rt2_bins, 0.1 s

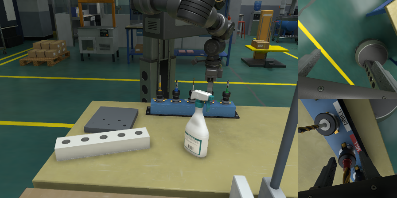R 380 -108 111, 0 0 -100, -55 83 0, 48. L 375 510 441, 0 0 -100, 0 -100 0, 110. Base. Camera 991 -936 503, -72 56 -39, 61 79 0

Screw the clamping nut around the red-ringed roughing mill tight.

0 128 128 132 128 128 129 143 128 128 128 128 128 128 0 128 128 128
